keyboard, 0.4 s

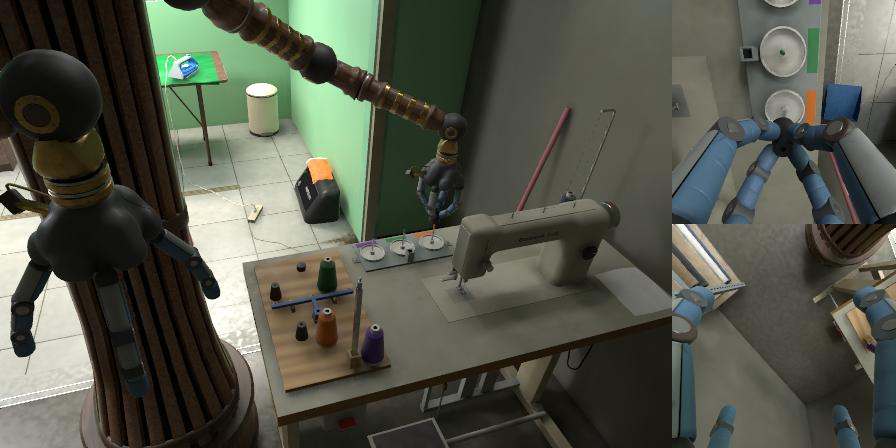R -252 457 418, 0 100 0, 90 0 45, 195, tips 0 -110 179, 109 0 179, 0 109 179, -109 0 179. L 340 866 1252, -1 100 -1, -87 -1 50, 19, tips 0 18 178, 20 0 178, 0 -21 179, -19 0 178. Base. Camera 1010, 2 60 80, 100 -3 0

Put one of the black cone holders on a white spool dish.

L> d4 f4 w3 x15
